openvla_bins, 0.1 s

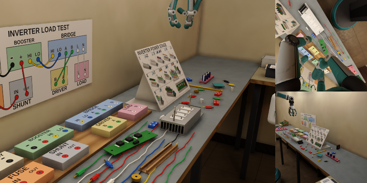R 165 -238 1112, -4 95 30, -47 25 -84, 54, tips 0 -55 146, -20 7 94, 14 20 146, -14 20 146, -49 -16 147. Base. Camera 523, 5 -95 -30

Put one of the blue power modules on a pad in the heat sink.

117 142 135 128 127 127 87 128 128 128 128 128 128 128 128 128 128 128 128 128 128 128 128 128 128
